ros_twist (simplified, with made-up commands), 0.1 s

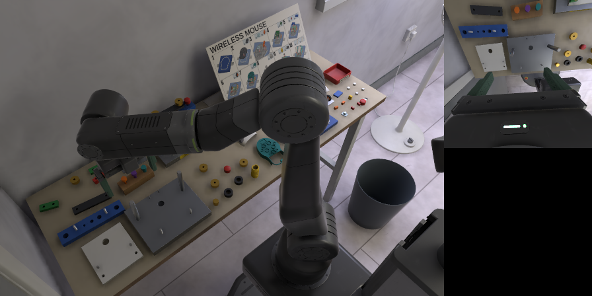R 411 279 228, 0 0 -100, 0 -100 0, 110. Base. Camera -125 397 945, 51 -38 -77, -62 -79 -2

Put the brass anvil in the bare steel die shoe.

twist: {linear: {x: -0.013, y: -0.031, z: -0.029}, angular: {x: -0.01, y: 0.01, z: -0.13}}
gripper: {position: 0.110}
cmd_vel: {linear: {x: 0.000, y: 0.000}, angular: {z: 0.00}}
